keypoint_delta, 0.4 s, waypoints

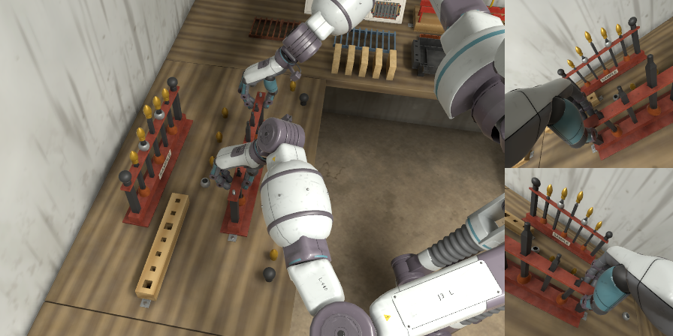R 16 1004 1088, 0 100 0, -98 0 20, 26, tips 21 34 154, 34 80 155, 9 81 155. L -48 1002 771, -1 100 0, 98 1 -20, 26, tips 21 -33 153, 34 -79 155, 10 -80 154. Camera 1172, 0 77 63, 100 0 0

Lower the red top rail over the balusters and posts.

R500472510511499499496500501t500496500i500505500m500505499 L491472502511499499496500502t500502500i500494500m500496500
